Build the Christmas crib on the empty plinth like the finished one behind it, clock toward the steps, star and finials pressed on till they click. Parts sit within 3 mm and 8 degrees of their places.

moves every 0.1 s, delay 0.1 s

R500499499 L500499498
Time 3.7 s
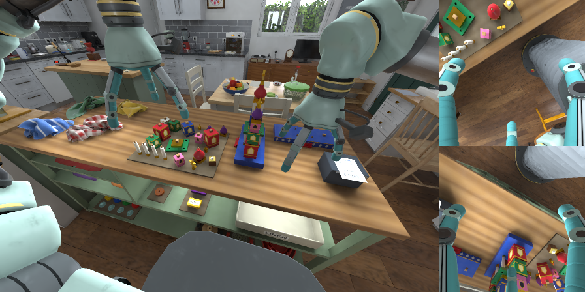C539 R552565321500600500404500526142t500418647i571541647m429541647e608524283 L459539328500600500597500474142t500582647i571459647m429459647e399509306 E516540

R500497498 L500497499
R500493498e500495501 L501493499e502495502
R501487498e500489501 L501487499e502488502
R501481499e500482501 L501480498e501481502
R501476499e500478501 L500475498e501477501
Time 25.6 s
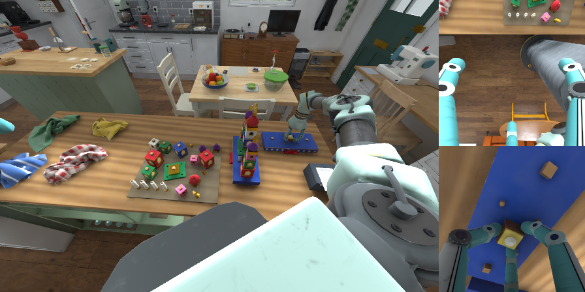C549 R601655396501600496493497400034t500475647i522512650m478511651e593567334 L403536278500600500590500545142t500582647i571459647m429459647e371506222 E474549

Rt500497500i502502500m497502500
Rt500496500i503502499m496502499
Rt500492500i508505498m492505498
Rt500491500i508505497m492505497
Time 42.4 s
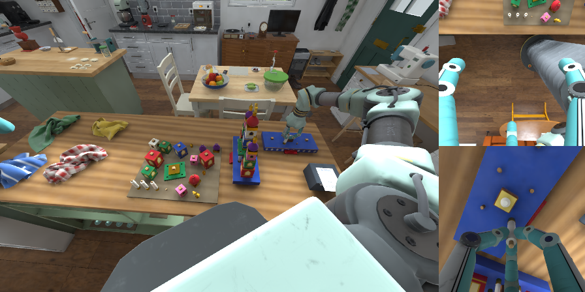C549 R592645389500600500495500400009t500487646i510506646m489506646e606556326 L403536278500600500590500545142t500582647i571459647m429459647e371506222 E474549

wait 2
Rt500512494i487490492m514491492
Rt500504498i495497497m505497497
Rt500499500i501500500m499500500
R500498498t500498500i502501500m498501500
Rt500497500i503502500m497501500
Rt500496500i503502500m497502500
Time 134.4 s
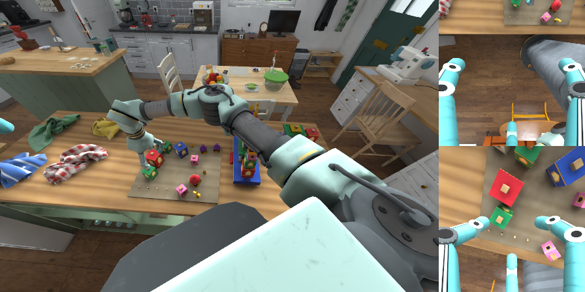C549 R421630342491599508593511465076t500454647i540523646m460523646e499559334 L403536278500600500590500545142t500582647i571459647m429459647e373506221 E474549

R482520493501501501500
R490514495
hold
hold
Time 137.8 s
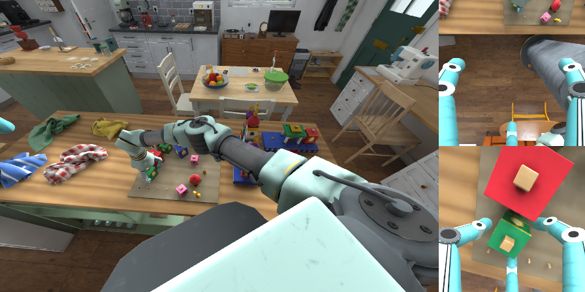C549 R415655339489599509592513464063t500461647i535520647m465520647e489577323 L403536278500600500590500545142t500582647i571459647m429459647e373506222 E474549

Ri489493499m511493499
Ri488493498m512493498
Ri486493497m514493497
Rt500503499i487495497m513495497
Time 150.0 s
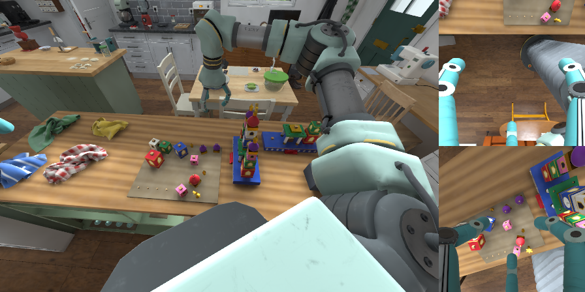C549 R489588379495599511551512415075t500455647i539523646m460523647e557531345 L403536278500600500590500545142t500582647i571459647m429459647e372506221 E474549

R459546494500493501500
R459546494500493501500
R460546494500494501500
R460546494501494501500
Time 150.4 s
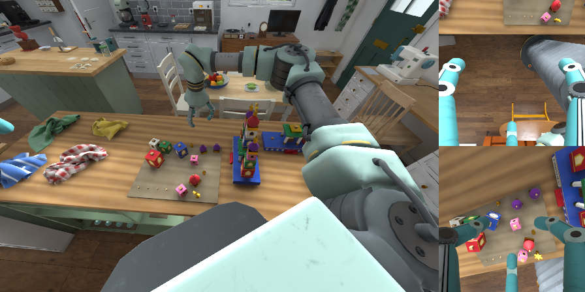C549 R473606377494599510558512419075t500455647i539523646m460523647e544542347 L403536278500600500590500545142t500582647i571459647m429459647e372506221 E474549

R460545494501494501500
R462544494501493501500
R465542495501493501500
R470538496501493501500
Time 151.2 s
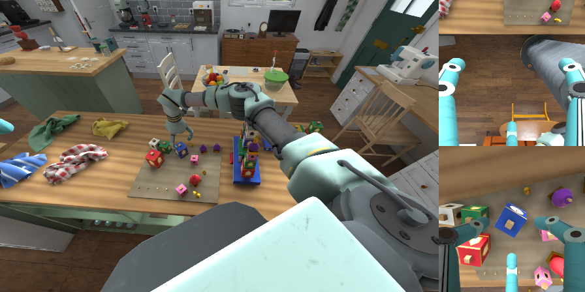C549 R448637373491599510570513430075t500455647i539523646m460523647e518563343 L403536278500600500590500545142t500582647i571459647m429459647e373506221 E474549

hold
hold
hold
hold
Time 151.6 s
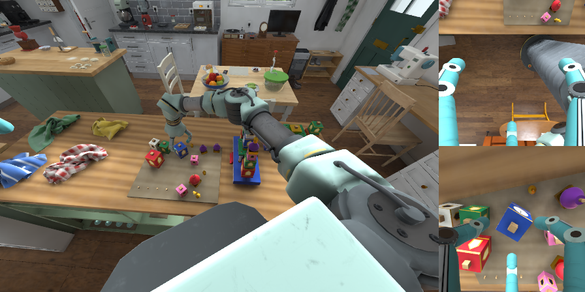C549 R446641373490599510570514430075t500455647i539523646m460523647e516565342 L403536278500600500590500545142t500582647i571459647m429459647e372506221 E474549

hold
hold
R503499499
R504499500
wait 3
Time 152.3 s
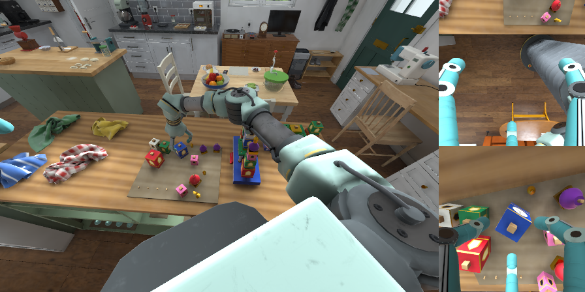C549 R447641374490599510570514430075t500455647i539523646m460523647e517565342 L403536278500600500590500545142t500582647i571459647m429459647e372506221 E474549

R502509498
R502518498
R502525498
R501522499
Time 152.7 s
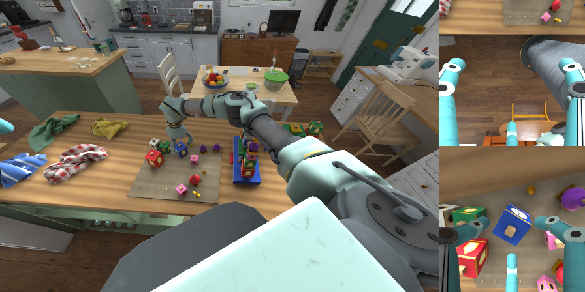C549 R447645373490599510570514430075t500455647i539523646m460523647e516567342 L403536278500600500590500545142t500582647i571459647m429459647e372506221 E474549

R502519498
R502513499
R502508499
hold
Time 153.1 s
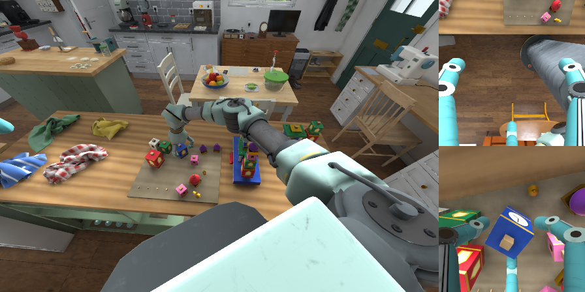C549 R447652373490599510570514430075t500455647i539523646m460523647e515572340 L403536278500600500590500545142t500582647i571459647m429459647e373506221 E474549

hold
hold
Rt500509500i492495500m509495500
Ri491494502m510494501
Rt500508500i491495502m510494501
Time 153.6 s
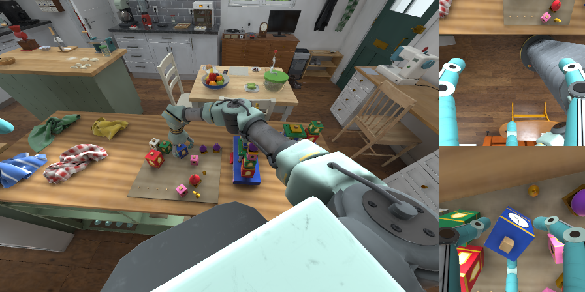C549 R447653373490599510570514430068t500459647i537521647m464521647e514573340 L403536278500600500590500545142t500582647i571459647m429459647e372506221 E474549

Ri490494501m510494500
Rt500503500i488494500m511494500
Rt500505499i487494498m512494499
Rt500507498
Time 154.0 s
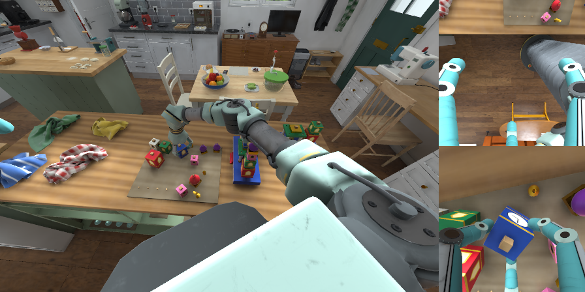C549 R447653373490599510570514430057t500462647i532517649m468517649e514573340 L403536278500600500590500545142t500582647i571459647m429459647e372506221 E474549

Rt500509498i488496498
Rt500510497
Rt500510497
hold
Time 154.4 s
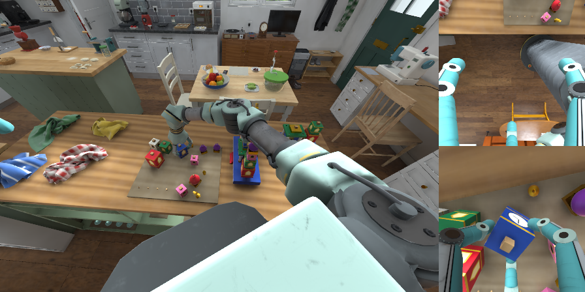C549 R447653374490599510570514430056t500464647i532517650m468517650e514573340 L403536278500600500590500545142t500582647i571459647m429459647e372506221 E474549

hold
R503484499500502500500
R504468499500505500500
R508449500500510500500
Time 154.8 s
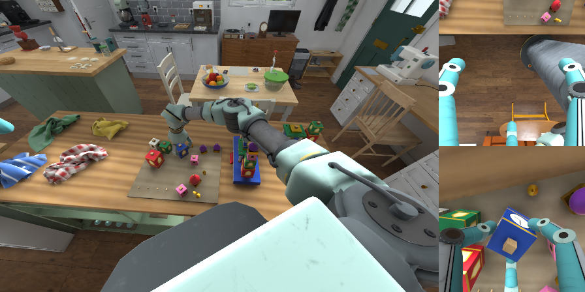C549 R447650373491599510569513429054t500467645i532518650m468517650e515572340 L403536278500600500590500545142t500582647i571459647m429459647e373506221 E474549

R513442500500515500500
R519438501500518500500
R525440502500519500500
R531443503500520500500
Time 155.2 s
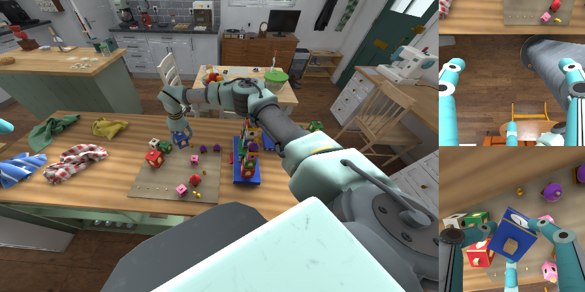C549 R452629374493599512554514417053t500468645i531518650m468517650e521559344 L403536277500600500590500545142t500582647i571459647m429459647e373506221 E474549

R537446505499520500500
R541450505499520500500
R545453506499519500500
R547455505500519500500
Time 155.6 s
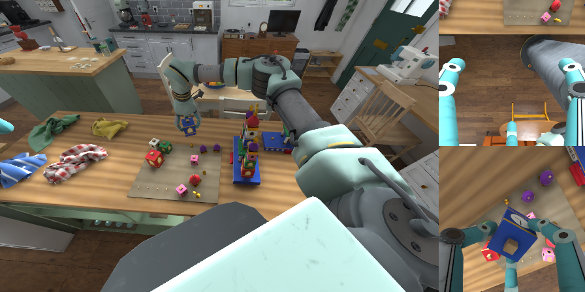C549 R465610376496599513531514406053t500468645i531518650m468517650e533546347 L403536278500600500590500545142t500582647i571459647m429459647e372506221 E474549

R548455505500519500500
R547456505499520500500
R547456506499520500500
R547456506499519499500
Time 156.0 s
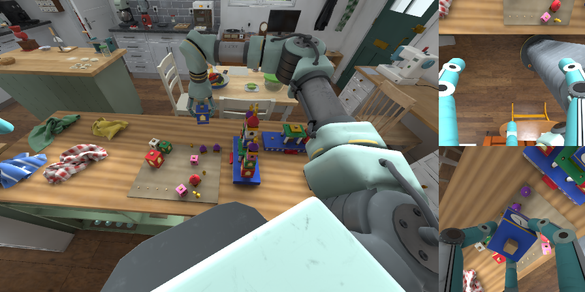C549 R482594379498599513506513401053t500468645i531518650m468517650e548536347 L403536278500600500590500545142t500582647i571459647m429459647e372506221 E474549

R547455506500519499500
R546455505500519500500
R547456505500520500500
R547456505499519500500
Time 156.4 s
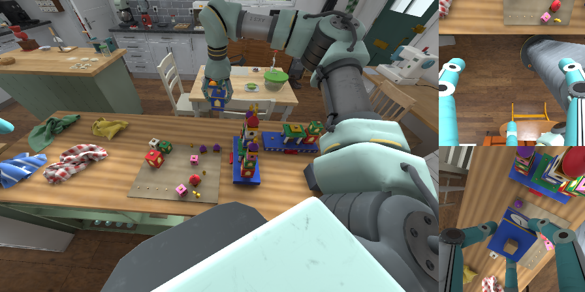C549 R499578381502599513481513403053t500468645i531518650m468517650e560527343 L403536278500600500590500545142t500582647i571459647m429459647e372506221 E474549

R548457506499519500500
R549459506500519500500
R551462507500520499500
R554471507500520499500
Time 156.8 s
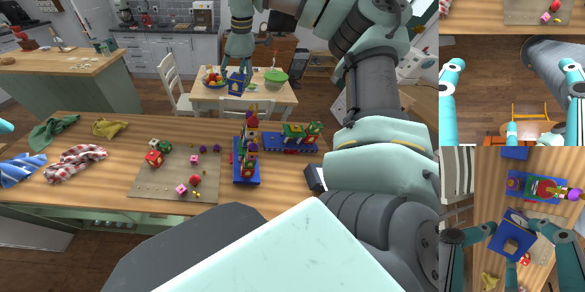C549 R517562384504599512458512410053t500468645i531518650m468517650e570519338 L403536278500600500590500545142t500582647i571459647m429459647e372506221 E474549

R558482507500520500500
R558501507500519500500
R557517507500519500500
R553531507499519499500
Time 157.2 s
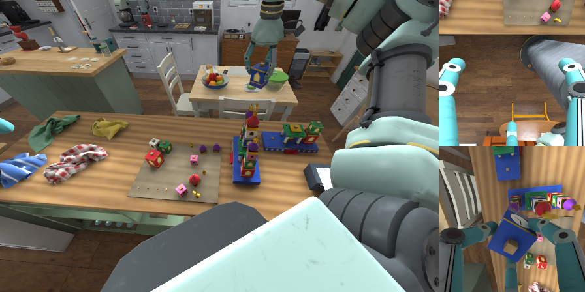C549 R538558388507599510436512424053t500468645i531518650m468517650e581516333 L403536278500600500590500545142t500582647i571459647m429459647e372506221 E474549

R550537506499519500500
R547540506500519500500
R546541505501520500500
R545542505500520499500
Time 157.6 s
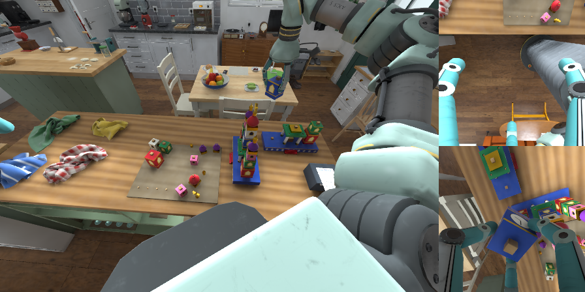C549 R557572391509599507419511442053t500468645i531518650m468517650e592525331 L403536278500600500590500545142t500582647i571459647m429459647e372506221 E474549

R544543504500519500500
R544543505500519500500
R545543505500519500500
R545542505500520500500
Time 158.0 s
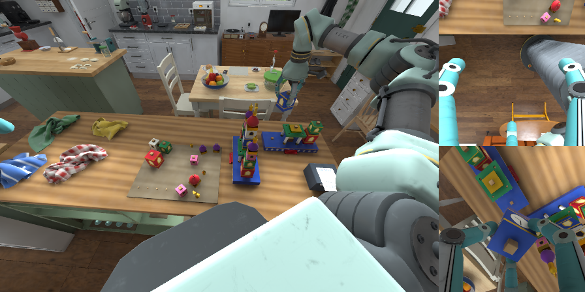C549 R574589393510599504407511464053t500468645i531518650m468517650e600536328 L403536278500600500590500545142t500582647i571459647m429459647e372506221 E474549

R544542505501519500500
R541540505501519500500
R538537504501519500500
R532532503500518500500
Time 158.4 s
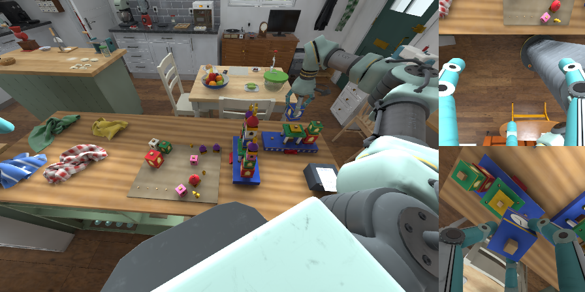C549 R588604396511599502402511485053t500468645i531518650m468517650e604544327 L403536278500600500590500545142t500582647i571459647m429459647e372506221 E474549

R526528502500515500500
R517522501501509500500
R511517500501504500500
R506509499
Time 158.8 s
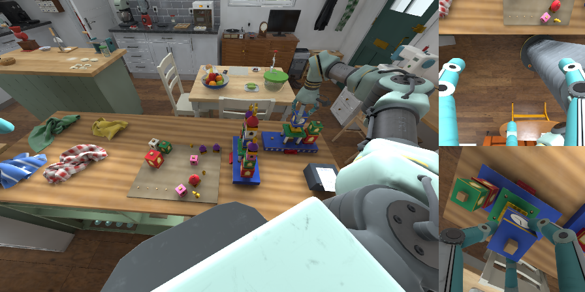C549 R599616397510599499401510505053t500468645i531518650m468517650e604550327 L403536278500600500590500545142t500582647i571459647m429459647e371506221 E474549

hold
hold
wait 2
R499498498
R497498498
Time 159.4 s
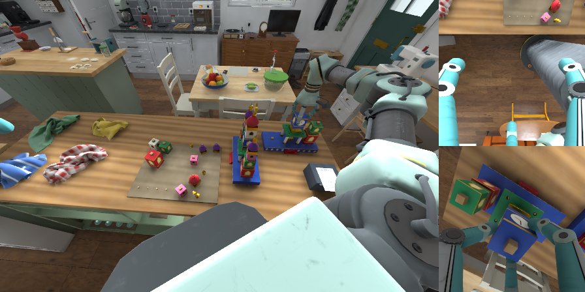C549 R601618397511599500401511506053t500468645i531518650m468517650e604551328 L403536278500600500590500545142t500582647i571459647m429459647e372506221 E474549

R497497498
hold
hold
R499498498
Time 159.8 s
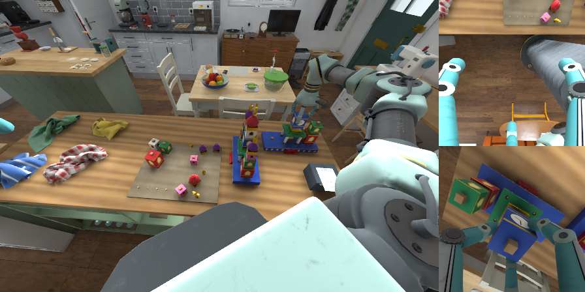C549 R600618397511599500401511506053t500468645i531518650m468517650e604551328 L403536278500600500590500545142t500582647i571459647m429459647e371506221 E474549

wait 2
R501499497500500501500
R502500497500500503500
R503501497500500503500
R501503498
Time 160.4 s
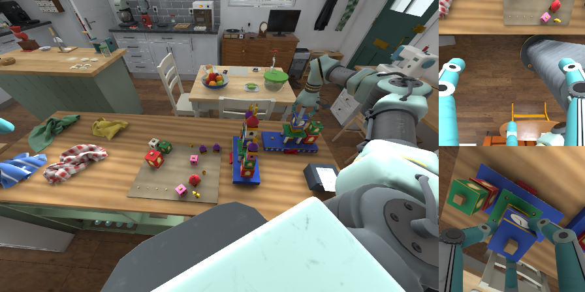C549 R600619397508600500401508506053t500468645i531518650m468517650e604551327 L403536278500600500590500545142t500582647i571459647m429459647e372506221 E474549

R500505498500500501500
R499507498
R499506498
R499505498
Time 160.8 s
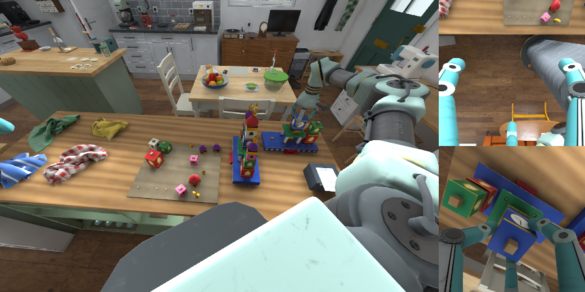C549 R601622397507600499400507506053t500468645i531518650m468517650e604552327 L403536278500600500590500545142t500582647i571459647m429459647e371506221 E474549

hold
hold
Rt500497501i489496498m511496498
Rt500498500i495498499m505498499
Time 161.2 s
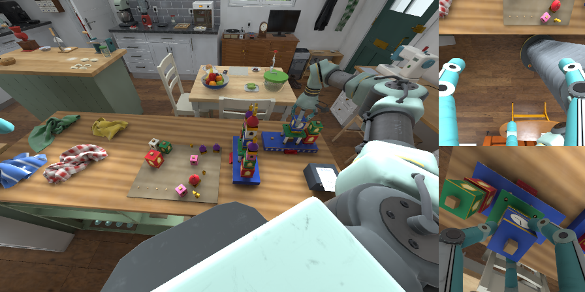C549 R601623397507600500400507506053t500468645i531518650m468517650e604553328 L403536278500600500590500545142t500582647i571459647m429459647e372506221 E474549

Rt500501500i501500500m500501500
Rt500500499i502502500m499502500
R500499498t500499500i503503500m497502500
Rt500496500i503503500m497503500
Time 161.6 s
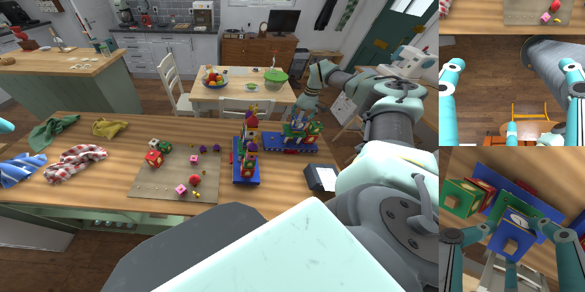C549 R601623397507600499400507506057t500466645i533518650m467517650e604553327 L403536278500600500590500545142t500582647i571459647m429459647e372506221 E474549

Rt500490501i509506498m491506498
Rt500489501i507505497m493506497
Rt500493501i504503497m496503497
Rt500498500m500501498
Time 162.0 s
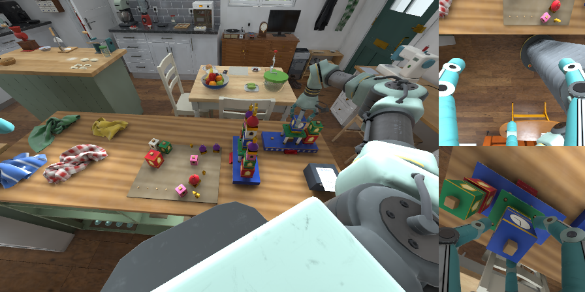C549 R601623397507600499400507506072t500458646i539522649m461522649e604553327 L403536278500600500590500545142t500582647i571459647m429459647e371506221 E474549

Ri499499499
R499489498m501500500
R498477498i499499500m501500500
R494461495500497500500
R488450492500492500500
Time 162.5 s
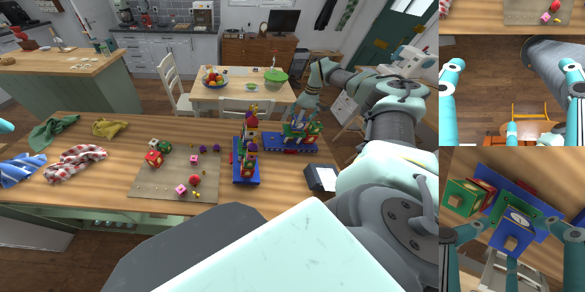C549 R601621397507600500400507506074t500456646i540523647m461523647e604552327 L403536278500600500590500545142t500582647i571459647m429459647e371506221 E474549

R481444488500487500500
R475444484500483499500
R469447481499480499500
R464451479499480499500
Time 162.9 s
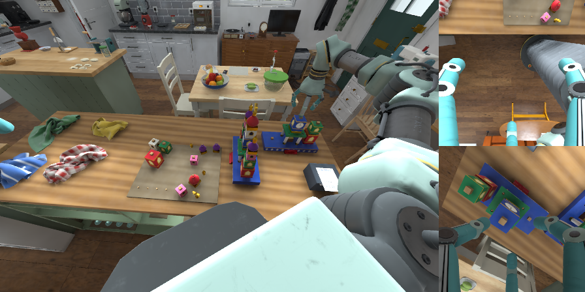C549 R594601394507600501401507491073t500456646i539522647m461523647e607545324 L403536278500600500590500545142t500582647i571459647m429459647e371506221 E474549

R460454477499480499500
R458456476499480499500
R457458475499479500500
R455460474499479500500e491477502
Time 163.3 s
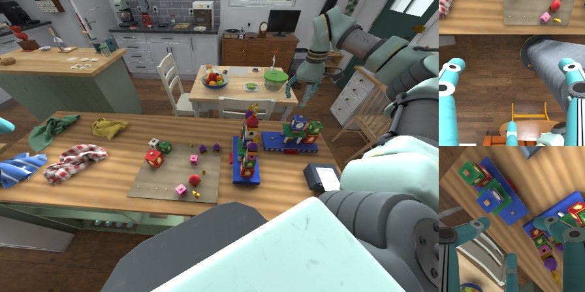C549 R581584386508600502406509466073t500456646i539522647m461523647e608538323 L403536278500600500590500545142t500582647i571459647m429459647e372506221 E474549

R453464472500480500500e489476503
R451468471500480499500e486479506
R449474470500480499500e483481508
R448478470499480500500
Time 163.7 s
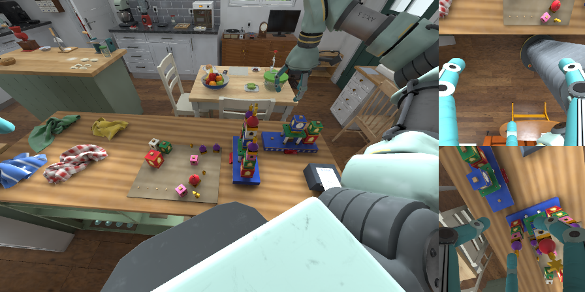C549 R564571376508600505419509442073t500456646i539522647m461523647e605530323 L403536278500600500590500545142t500582647i571459647m429459647e372506222 E474549

R446484469499480500500
R446489469499480500500
R445494468500480500500
R445497468500480500500
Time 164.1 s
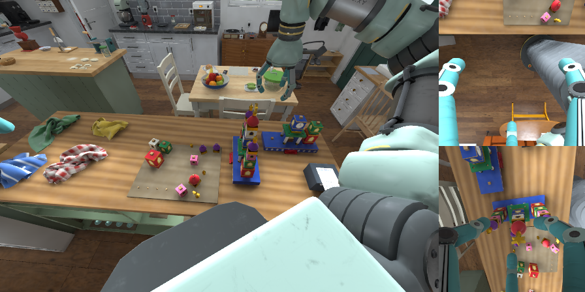C549 R544564365508599506437510423073t500456646i539522647m461523647e598524327 L403536278500600500590500545142t500582647i571459647m429459647e372506222 E474549

R445502468500480500500
R446507469500480500500
R447514470500480500500
R449520470500480500500
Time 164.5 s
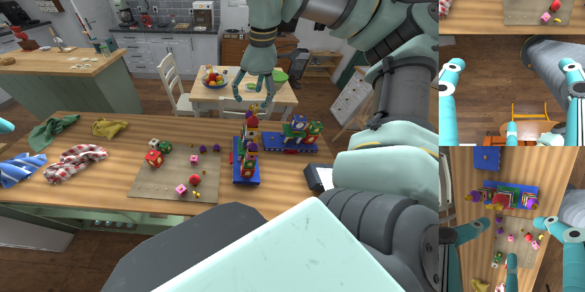C549 R523565354507599508459511409073t500456646i539522647m461523647e586521333 L403536278500600500590500545142t500582647i571459647m429459647e372506222 E474549

R451527472500480500500
R454532473500480500500
R458538475500479500500
R462542477500479500500
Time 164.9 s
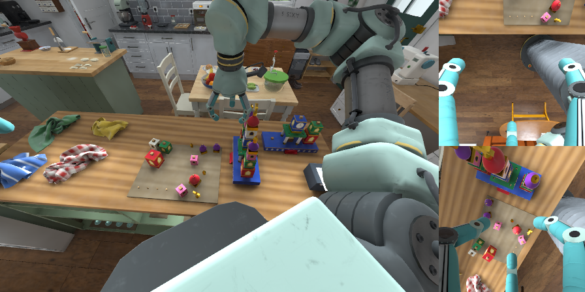C549 R505575343506599510484511402073t500456646i539522647m461523647e571524340 L403536278500600500590500545142t500582647i571459647m429459647e372506222 E474549

R464545479500480501500
R465546479500480501500
R465547479501480501500
R466547479501480500500
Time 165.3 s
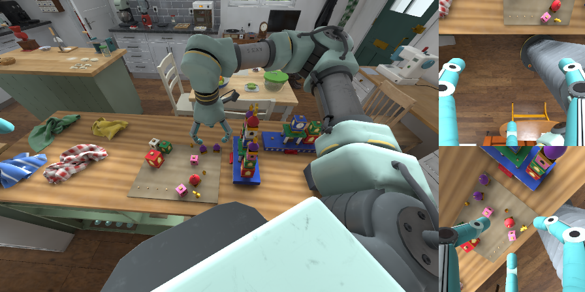C549 R490592335503599511510511401073t500456646i539522647m461523647e557533345 L403536278500600500590500545142t500582647i571459647m429459647e372506221 E474549

R466547479501480500500
R466547479500480500500
R465547480500479501500
R465546480501480501500
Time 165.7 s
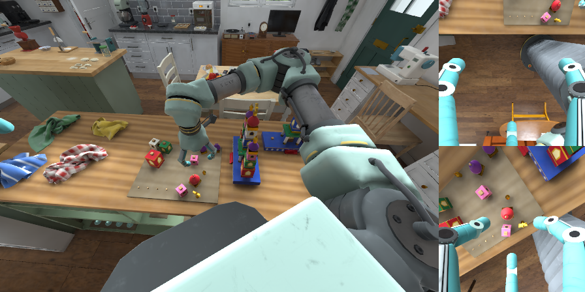C549 R477610328500599513536512407073t500456646i539522647m461523647e541544348 L403536278500600500590500545142t500582647i571459647m429459647e372506221 E474549

R467546481501480501500
R470544481501480500500
R474541484501480500500
R479536486501482501500
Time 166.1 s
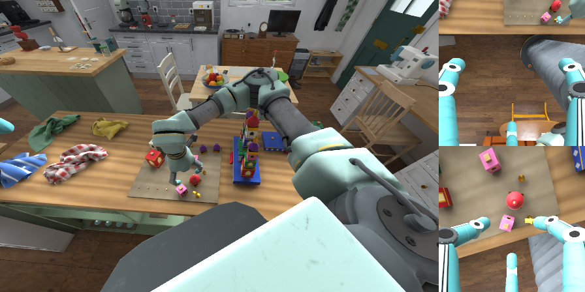C549 R466625321497599513556512418073t500456646i539522647m461523647e527555346 L403536278500600500590500545142t500582647i571459647m429459647e372506221 E474549

R485530490500487501500
R491524494
R496516497
hold
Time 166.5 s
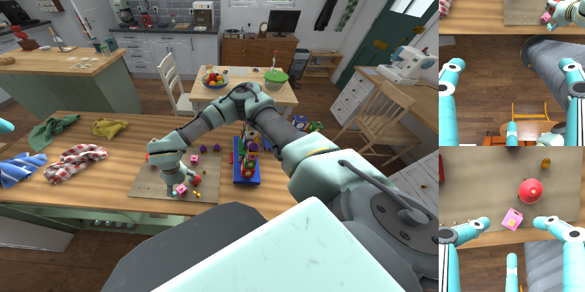C549 R457640317494599512572512432073t500456646i539522647m461523647e519563344 L403536278500600500590500545142t500582647i571459647m429459647e373506222 E474549

R501501499
hold
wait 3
R503499500
R504499501
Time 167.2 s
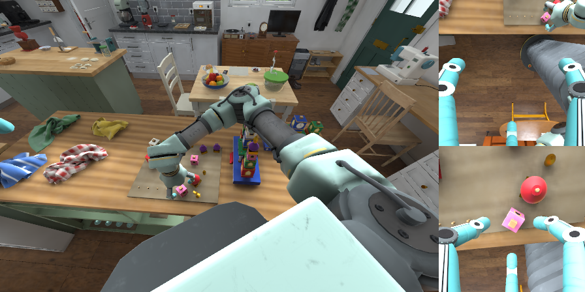C549 R457642316494599512572513432073t500456646i539522647m461523647e519565343 L403536278500600500590500545142t500582647i571459647m429459647e372506222 E474549

hold
hold
hold
R501512499t500503501i497498500m503498500
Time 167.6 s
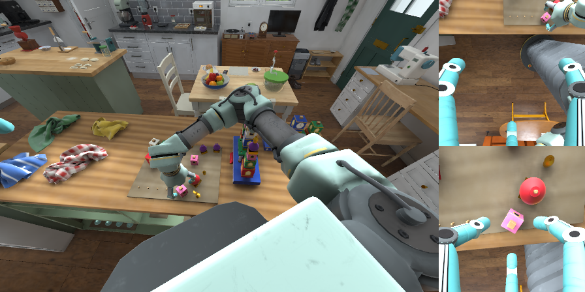C549 R457642317494599512572513432073t500456646i539522647m461523647e519565343 L403536278500600500590500545142t500582647i571459647m429459647e372506221 E474549

R501525499t500503500i495497499m505497499
R502534499t500513498i483491496m516490496
R501532500t500504499i496498499m504497499
R501526499500499501500t500500501i502501501m499501501
